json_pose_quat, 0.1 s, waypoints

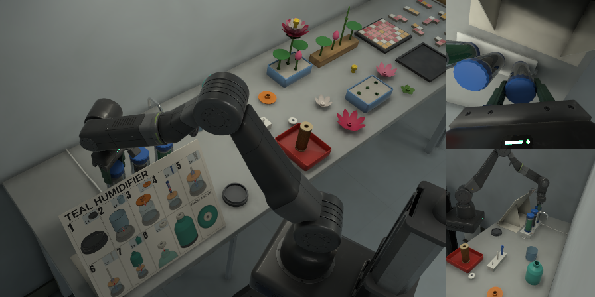R 636 110 156, 0 0 -100, -9 100 0, 58. Base. Camera -10 719 1251, 29 -59 -75, -86 -51 6
{"arm": {"position": [0.636, 0.110, 0.156], "rotation": [0.001, 0.046, -0.999, 0.000], "gripper": 0.058}, "base": [0.000, 0.000, 0.000]}

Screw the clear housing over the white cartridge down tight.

{"arm": {"position": [0.636, 0.109, 0.156], "rotation": [0.001, -0.277, -0.961, 0.000], "gripper": 0.048}}
